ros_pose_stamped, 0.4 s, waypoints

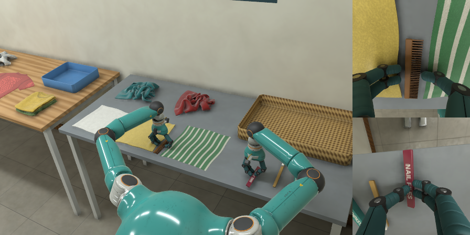R 550 -99 37, 0 1 -100, 4 100 1, 4, tips 0 -11 144, 12 10 145, -12 10 145. L 582 406 3, 1 0 -100, -6 -100 0, 36, tips 0 27 130, 12 -26 131, -12 -26 130. Base. Camera -569 -474 1153, 69 46 -56, 50 -86 -10
right_pose: {position: {x: 0.5498, y: -0.0992, z: 0.0374}, orientation: {x: 0.019, y: 1.000, z: 0.005, w: 0.001}}
right_gripper: {position: 0.0040}
right_thumb: {thumb_x: 0.0000, thumb_y: -0.0110, thumb_z: 0.1442}
right_index: {index_x: 0.0115, index_y: 0.0102, index_z: 0.1454}
right_middle: {middle_x: -0.0115, middle_y: 0.0100, middle_z: 0.1454}
left_pose: {position: {x: 0.5816, y: 0.4059, z: 0.0031}, orientation: {x: -1.000, y: 0.030, z: -0.004, w: 0.002}}
left_gripper: {position: 0.0363}
left_thumb: {thumb_x: 0.0000, thumb_y: 0.0272, thumb_z: 0.1300}
left_index: {index_x: 0.0115, index_y: -0.0263, index_z: 0.1307}
left_middle: {middle_x: -0.0115, middle_y: -0.0261, middle_z: 0.1303}
base: {forward: 0.0000, left: 0.0000, turn_left: 0.000}

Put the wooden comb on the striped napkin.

right_gripper: {position: 0.0000}
right_thumb: {thumb_x: 0.0000, thumb_y: -0.0021, thumb_z: 0.1402}
right_index: {index_x: 0.0115, index_y: 0.0056, index_z: 0.1439}
right_middle: {middle_x: -0.0115, middle_y: 0.0055, middle_z: 0.1439}
left_pose: {position: {x: 0.5817, y: 0.4045, z: 0.0017}, orientation: {x: -1.000, y: 0.030, z: -0.004, w: 0.002}}
left_gripper: {position: 0.0362}
left_thumb: {thumb_x: 0.0000, thumb_y: 0.0273, thumb_z: 0.1300}
left_index: {index_x: 0.0115, index_y: -0.0253, index_z: 0.1307}
left_middle: {middle_x: -0.0115, middle_y: -0.0262, middle_z: 0.1302}
